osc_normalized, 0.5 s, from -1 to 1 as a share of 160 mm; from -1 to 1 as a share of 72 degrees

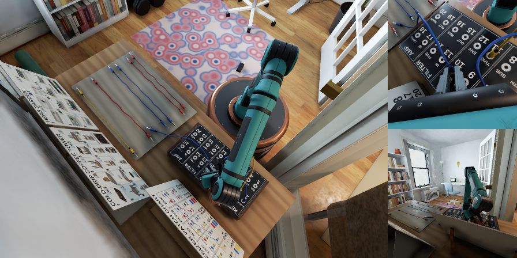R 681 69 84, -39 -49 -78, -77 64 -2, 12. Base. Camera 1005 149 1113, -39 -23 -89, -60 79 6

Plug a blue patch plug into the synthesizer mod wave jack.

[-0.005, -0.002, 0.003, 0.004, 0.005, -0.005, 0.50, 0.000, 0.000, 0.000]
